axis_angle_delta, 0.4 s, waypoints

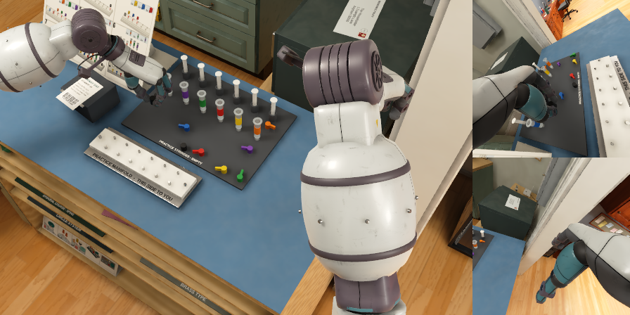R 792 -155 492, 0 0 -100, 100 0 0, 119, tips 21 -14 152, 30 130 154, 6 130 155. L 706 432 133, 6 6 -100, -70 72 0, 7, tips 21 -45 153, 34 -72 154, 8 -71 154. Base. Camera 285 -440 1189, 36 44 -82, 76 -65 -2

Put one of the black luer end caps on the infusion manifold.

right position: 0.0 0.0 0.0; rotation: -0.91 -0.38 -0.14 0.1
left position: -6.3 2.2 -0.3; rotation: -0.01 0.01 1.00 25.5; gripper: 0.0; thumb: 0.1 -1.3 -0.4; index: -0.1 0.7 -0.2; middle: 0.0 0.6 -0.3
base: 0.0 0.0 0.0
